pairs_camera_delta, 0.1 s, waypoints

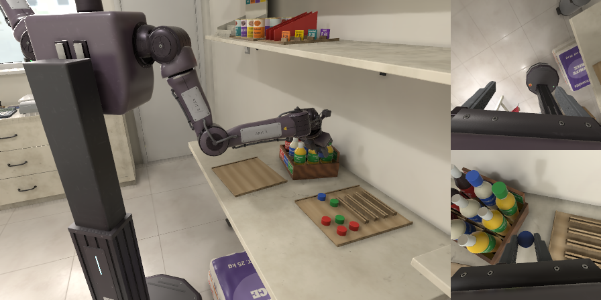R 381 10 1110, 49 58 66, 60 32 -73, 29. L -562 -419 1276, 4 91 42, 96 8 -26, 110. Base. Camera 647, -4 -91 -42

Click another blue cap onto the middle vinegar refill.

R: position x=-4 y=-68 z=+73 rotation rx=+0.3 ry=+3.5 rz=+1.7 grip=-29 | L: position x=+0 y=+0 z=+0 rotation rx=+0.0 ry=+0.1 rz=-0.1 | base forward=+0 left=+0 turn_left=+0.0
